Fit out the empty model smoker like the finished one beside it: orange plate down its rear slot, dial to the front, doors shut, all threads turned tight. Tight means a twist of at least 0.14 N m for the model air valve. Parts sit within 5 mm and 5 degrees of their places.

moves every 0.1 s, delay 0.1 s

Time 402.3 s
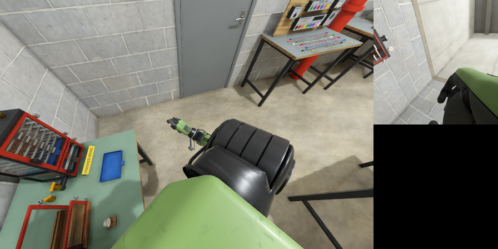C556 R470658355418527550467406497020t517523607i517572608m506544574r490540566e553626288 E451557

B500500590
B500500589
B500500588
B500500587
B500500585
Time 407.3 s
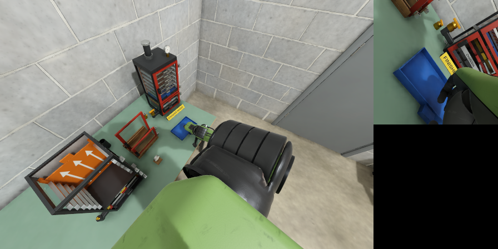C556 R505697365518593533422493562020t517523607i517572608m506544574r490540566e564620290 E451557

R499508499
hold
hold
Rt500505500i500496500
Ri500495500
Ri500495500
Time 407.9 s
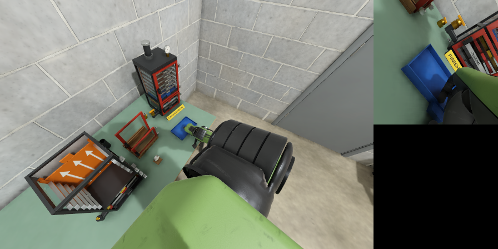C556 R505700364518593532422493562019t517524607i517571608m506544574r490540566e562622289 E451557

Ri500495500
Rt500501500i501495500
Rt501501500i501495500
Rt501503500i501495500
Rt500504500i500499500
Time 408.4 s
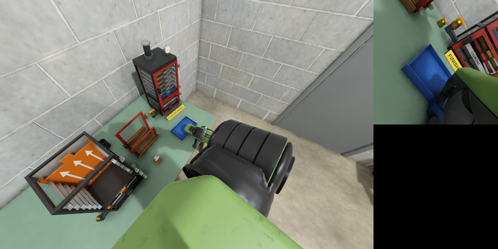C556 R505700364518593532422493562010t517528607i518563608m506544574r490540566e562622289 E451557

hold
R500501500t500502498i500496498
Rt501507495i502489494m500500497r500500497
Rt501513493i503484491
Rt501515492i503484491m500500497r500500497
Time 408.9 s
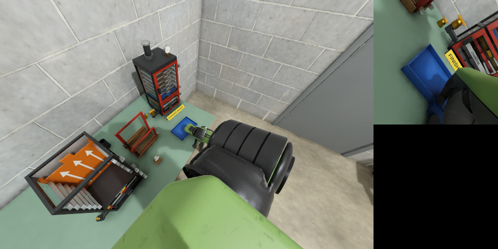C556 R505701364518593532422493562006t518531606i518560607m506544572r490540564e562622289 E451557

Rt501516492i502483491m500500497r500500497
Rm500500497
Rt501516491m500500497r500500497
Rm500500497r500501497
Rr500497498
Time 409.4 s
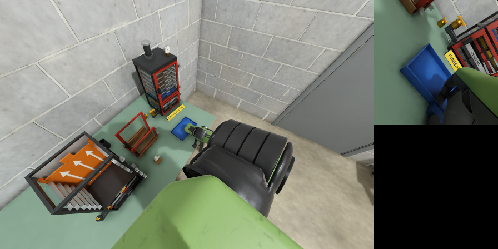C556 R505700364518593532422493562006t517532607i519560608m506544568r490540560e562622289 E451557

hold
Rm500500499
hold
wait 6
R501491501
R501483502
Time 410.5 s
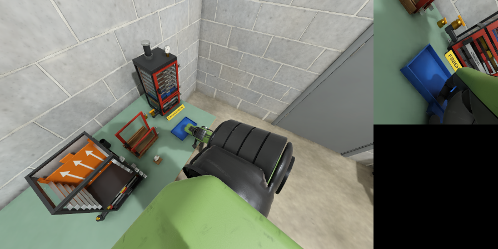C556 R505700364518593532422493562006t517532607i519560608m506544566r490537559e562622289 E451557

R500478502501500500500
R500480500
R499486500
hold
hold
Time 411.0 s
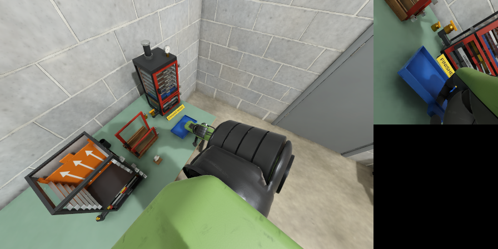C556 R505692364518593533422493562005t516532607i519560609m506544566r490537559e567618291 E451557

hold
R500499500
R499498499
R493493492501497501500
R485488484502494503500
R478481475502491506500
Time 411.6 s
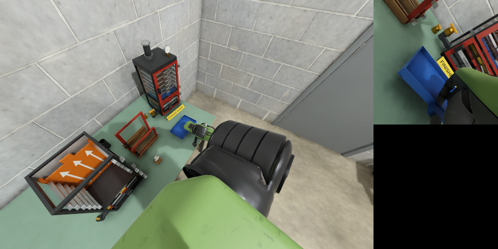C556 R504690362517593534420492560005t516532607i519560609m506544566r490537559e568618290 E451557

R475477471502490507500
R478479473502492506500
R484484480501494505500
R492491489
hold
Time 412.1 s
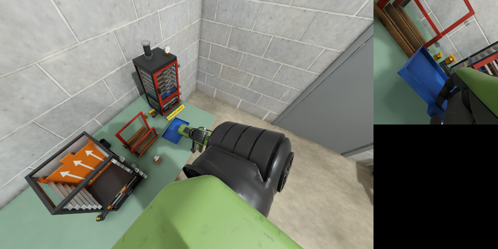C556 R493681351503593538414483549005t516532607i519560609m506544566r490537559e571617285 E451557

hold
hold
hold
B500500495
B500500486
B500500474
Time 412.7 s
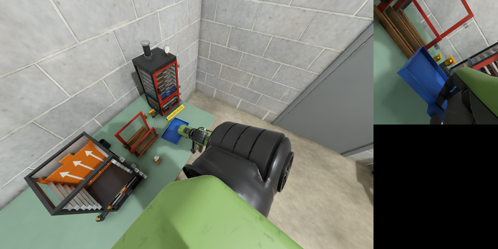C556 R493681350503593538414483548005t516532607i519560609m506544566r490537559e572617284 E451557

B500500463
R501499500 B500500454
B500500445
B500500437
B500500430
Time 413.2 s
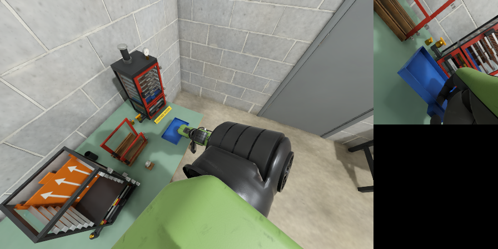C556 R493681350503593538414483549005t516532607i519560609m506544566r490537559e571616286 E451557

B500500424
B500500420
B500500417
R500499500 B500500415
B500500414
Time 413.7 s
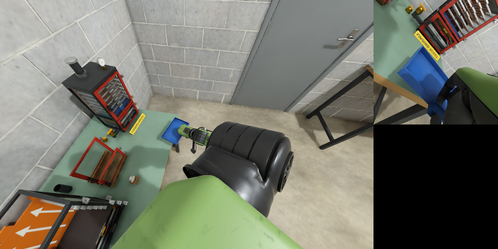C556 R493681350503593538414483548005t516532607i519560609m506544566r490537559e570616286 E451557

B500500415
R500500501 B500500418
B500500422
B500500427
R499499500 B500500433
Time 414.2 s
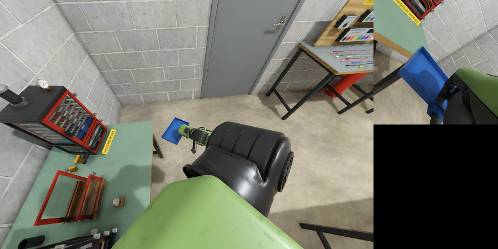C556 R493681350503593538414483548005t516532607i519560609m506544566r490537559e571616286 E451557

B500500441
R498499500 B500500450
B500500459
B500500469
B500500479
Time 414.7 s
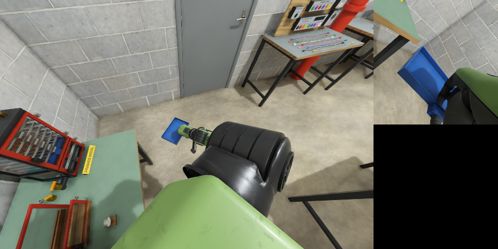C556 R493681350503593538414483548005t516532607i519560609m506544566r490537559e571616285 E451557

B500500490
R498499500
hold
hold
hold
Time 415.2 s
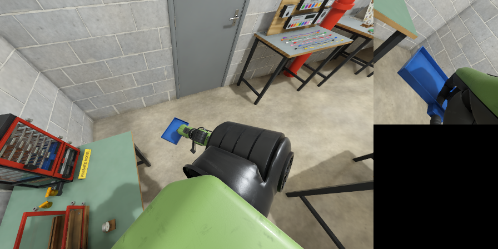C556 R493681350503593538414483548005t516532607i519560609m506544566r490537559e572617284 E451557

R500500500
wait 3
B499500500
B493500500
B484500499
B474500499
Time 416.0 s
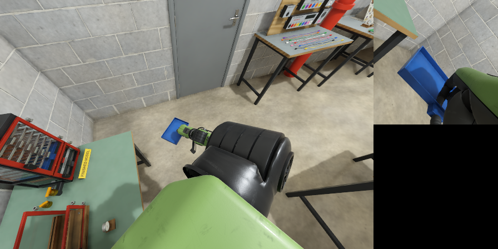C556 R493681350503593538414483549005t516532607i519560609m506544566r490537559e572617284 E451557

R502498498 B465500499
B456500498
B449500498
B442500498
B436500498
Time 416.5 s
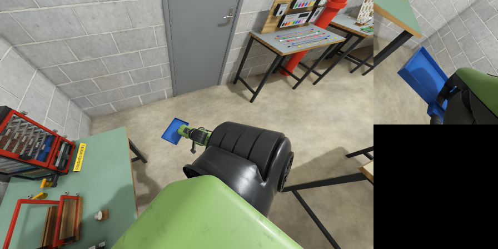C556 R493681350503593537414483549005t516532607i519560609m506544566r490537559e572617284 E451557

B431500497
B428500497
B427500497
B426500498
B427500497
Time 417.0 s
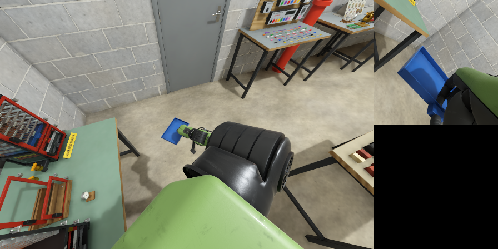C556 R493681350503593538414483548005t516532607i519560609m506544566r490537559e572617284 E451557

B429500498
B433500497
B437500498
B443500498
B450500498
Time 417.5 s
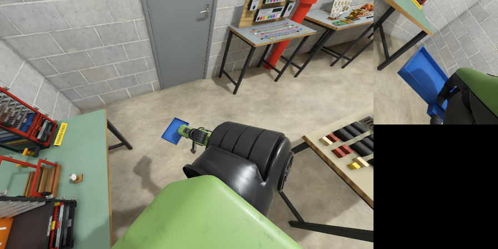C556 R493681350503593538414483548005t516532607i519560609m506544566r490537559e571617284 E451557

B458500498
B467500499
B476500499
B485500500
hold
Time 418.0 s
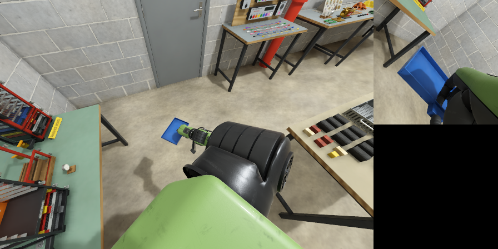C556 R493681350503593538414483548005t516532607i519560609m506544566r490537559e571617285 E451557

hold
hold
hold
hold
hold
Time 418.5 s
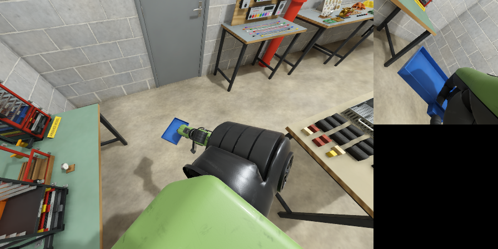C556 R493681350503593538414483548005t516532607i519560609m506544566r490537559e572617284 E451557

B500500503
B500500509
B500500519
B500500529
R499499500 B500500539
